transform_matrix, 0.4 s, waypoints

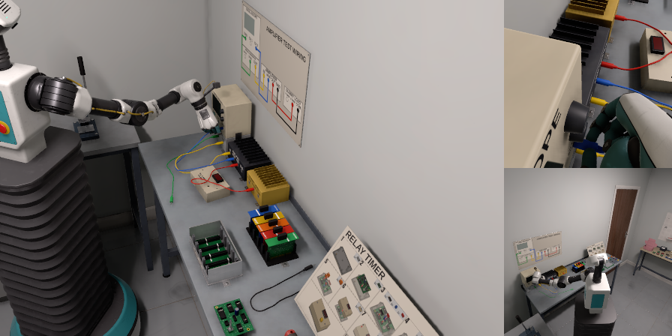R 583 -497 101, 50 -21 -84, -76 -57 -31, 0, tips 15 37 105, 18 58 107, 7 45 63, -10 43 56, -22 42 51. Base. Camera -1124 -1164 1207, 78 23 -58, 31 -95 3
matrix: 0.413 -0.762 0.498 0.583 -0.796 -0.568 -0.209 -0.497 0.442 -0.310 -0.842 0.101; gripper: 0.000; thumb: 0.015 0.037 0.105; index: 0.018 0.058 0.107; middle: 0.007 0.045 0.063; ring: -0.010 0.043 0.056; little: -0.022 0.042 0.051
base: 0.000 0.000 0.000

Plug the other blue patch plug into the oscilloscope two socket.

matrix: 0.414 -0.758 0.504 0.581 -0.793 -0.572 -0.209 -0.498 0.447 -0.313 -0.838 0.102; gripper: 0.002; thumb: 0.016 0.035 0.106; index: 0.018 0.060 0.107; ring: -0.010 0.043 0.057; little: -0.022 0.042 0.052
